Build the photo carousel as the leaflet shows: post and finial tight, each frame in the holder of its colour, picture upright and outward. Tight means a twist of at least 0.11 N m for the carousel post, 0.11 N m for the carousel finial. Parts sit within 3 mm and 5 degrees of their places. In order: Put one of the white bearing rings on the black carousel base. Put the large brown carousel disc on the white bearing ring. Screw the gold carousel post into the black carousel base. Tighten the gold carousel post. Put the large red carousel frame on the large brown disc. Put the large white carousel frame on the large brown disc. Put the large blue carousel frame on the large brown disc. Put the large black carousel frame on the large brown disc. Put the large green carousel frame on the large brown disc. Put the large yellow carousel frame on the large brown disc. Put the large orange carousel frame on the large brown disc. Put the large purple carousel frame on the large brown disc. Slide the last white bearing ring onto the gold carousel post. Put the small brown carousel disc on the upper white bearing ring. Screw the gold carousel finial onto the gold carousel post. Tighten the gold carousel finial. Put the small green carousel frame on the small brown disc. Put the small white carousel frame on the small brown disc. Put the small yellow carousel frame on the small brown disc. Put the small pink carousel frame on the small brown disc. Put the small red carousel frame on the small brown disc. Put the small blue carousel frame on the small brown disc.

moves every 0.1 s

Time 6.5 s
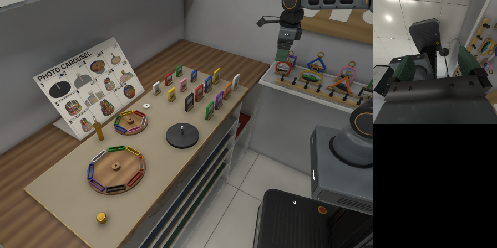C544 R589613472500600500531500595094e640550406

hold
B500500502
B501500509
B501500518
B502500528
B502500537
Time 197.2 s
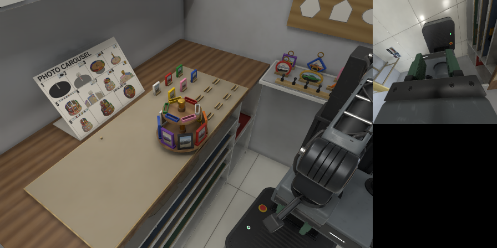C544 R557631317500600500429500570045e615569376

B487500470
R500500501 B481500459
R500500502 B477500449
B473501439
R499500500500501500500 B469502429
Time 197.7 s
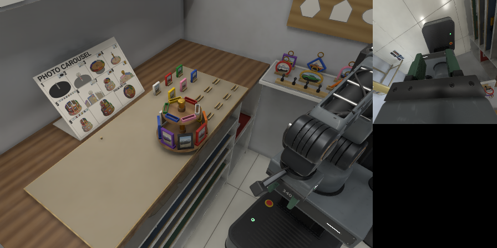C544 R555631333500600500439500579045e621569384

B466502422
B464503418
R500500500 B461503413
B459504410
B458504409
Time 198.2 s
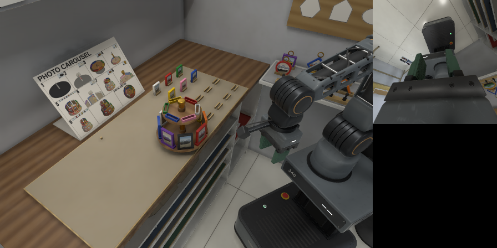C544 R558631367500600500463500593045e635569398

B459504409
B460504414
B460504415
B462504420
B464504426
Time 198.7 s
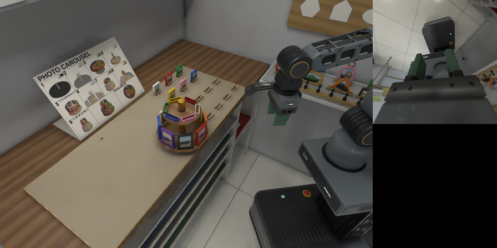C544 R571631402500600500494500600045e654569408

B467503434
B470503441
R500500499 B474503449
B479502457
B483502468
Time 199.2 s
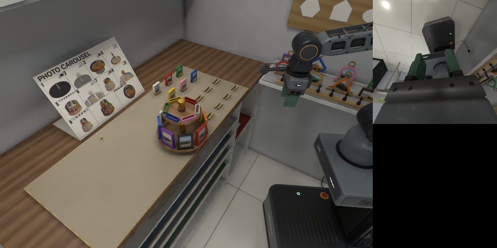C544 R587631423500600500515500599045e669569411

B488502478
B493502487
R499500499500499500500 B500502495
B508501492
B519501484
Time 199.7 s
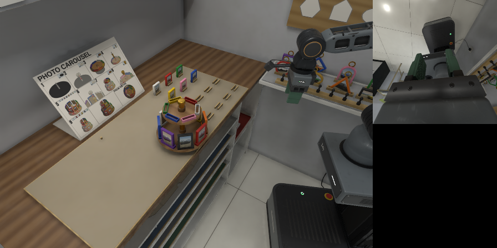C544 R589630426500600500518500598045e671569411

B531501472
R499501501 B542500461
B551498450
R499501502500501500500 B557497445
B564497442
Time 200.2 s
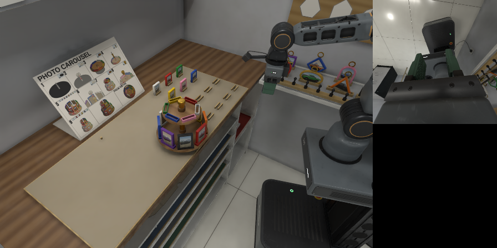C544 R570630442500600500530500595045e650569417

B568496442
B571496440
B569495441
B567496444
B562496449
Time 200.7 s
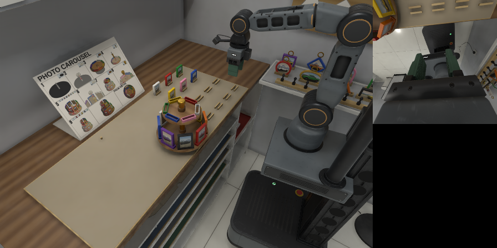C544 R544631472500600500549500587045e618569432

B556496456
B547497462
B537497472
R500499499 B527498482
B514498492
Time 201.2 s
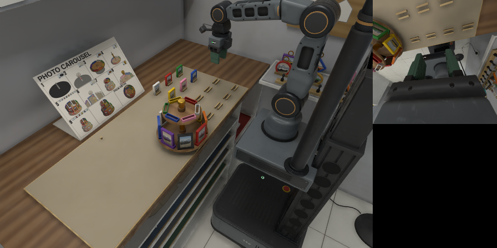C544 R531631494500600500559500580045e599569445

hold
hold
hold
R499500500500499500500
hold
